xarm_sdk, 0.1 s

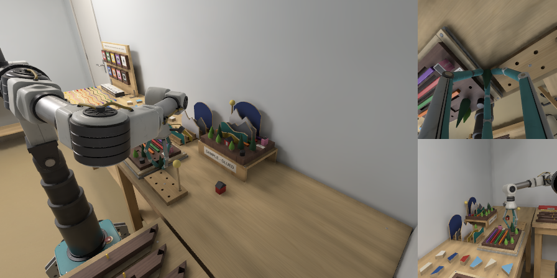R 349 -308 34, -4 10 -99, -92 -39 0, 23, tips 0 -18 199, 15 9 200, -16 9 200. Base. Camera 31 -996 554, 56 67 -48, 76 -65 -2
arm.set_servo_cartesian([348.8, -307.8, 34.1, 179.9, 6.0, -66.9])
arm.set_gripper_position(111)
arm.move_thumb(0.0, -17.9, 199.5)
arm.move_index(15.3, 8.8, 200.1)
arm.move_middle(-15.6, 8.9, 200.1)
base.move(0.0, 0.0, 0.0)

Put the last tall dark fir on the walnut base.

arm.set_servo_cartesian([348.9, -307.8, 34.0, 180.0, 6.0, -66.9])
arm.set_gripper_position(31)
arm.move_thumb(0.0, -8.4, 195.9)
arm.move_index(1.8, 0.8, 194.0)
arm.move_middle(-1.6, 1.5, 194.0)
base.move(0.0, -0.1, 0.0)
